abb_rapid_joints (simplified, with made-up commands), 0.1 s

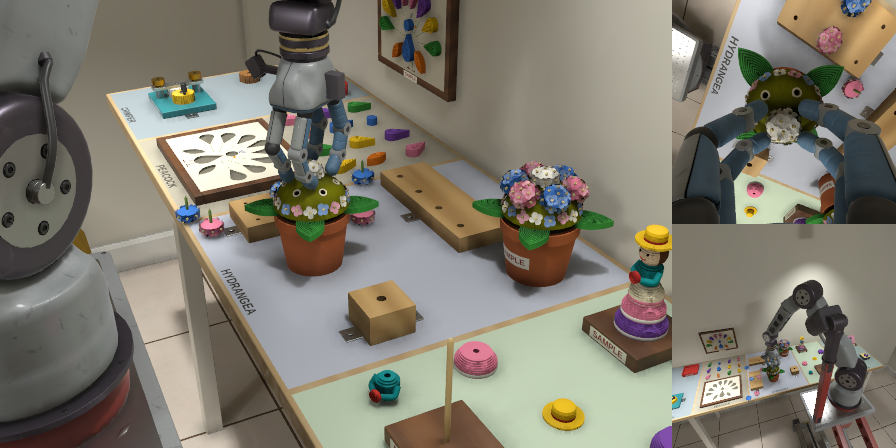R joints -40 32 116 1 32 7, 635 319 141, -1 0 -100, 84 54 0, 29, tips 19 -23 146, 18 22 146, -18 21 146, -18 -23 146. Torso joints 449. Base. Camera 304 -577 585, 33 81 -48, 92 -39 -4
MoveAbsJ [-40.4,31.6,116.2,0.9,32.4,6.8], v10, fine, tool0;
g_MoveTo 28.6;
Set_thumb [18.9,-22.7,146.1];
Set_index [18.4,21.9,146.2];
Set_middle [-18.4,21.4,145.9];
Set_ring [-18.4,-22.6,146.2];
Set_torso [449.0];
Set_base [0.0,0.0,0.0];

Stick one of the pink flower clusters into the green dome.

g_MoveTo 31.1;
Set_thumb [18.9,-23.2,146.1];
Set_index [18.4,23.9,146.1];
Set_middle [-18.4,24.0,145.9];
Set_ring [-18.4,-23.6,146.1];
Set_base [-0.1,0.0,0.0];
